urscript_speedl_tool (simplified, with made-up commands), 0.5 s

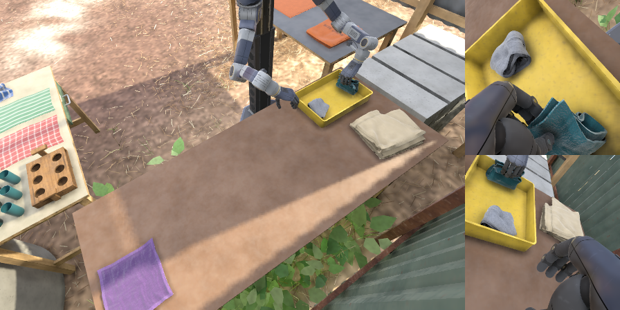R 188 921 873, 8 100 1, 98 -8 17, 49, tips 14 15 125, 21 79 126, 4 79 126, -13 79 122, -28 81 109. L 602 1068 1185, 20 97 13, 82 -24 52, 5, tips 16 -39 122, 21 -59 125, 4 -59 125, -13 -55 122, -27 -56 109. Base. Camera 1959, -8 84 54, 100 9 0

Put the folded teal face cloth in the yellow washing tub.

right: speedl(in_tool([0.000, 0.000, 0.000, 0.00, 0.00, 0.00]), a=5)
right: rq_move(124)
right: set_thumb([0.000, 0.000, 0.000])
right: set_index([0.000, 0.000, 0.000])
right: set_middle([0.000, 0.000, 0.000])
right: set_ring([0.000, 0.000, 0.000])
right: set_little([0.000, 0.000, 0.000])
left: speedl(in_tool([-0.002, -0.082, 0.028, 0.05, 0.00, 0.00]), a=5)
left: rq_move(255)
left: set_thumb([0.000, 0.000, 0.000])
left: set_index([0.000, 0.000, 0.000])
left: set_middle([0.000, 0.000, 0.000])
left: set_ring([0.000, 0.000, 0.000])
left: set_little([0.000, 0.000, 0.000])
set_base([0.000, 0.000, 0.000])
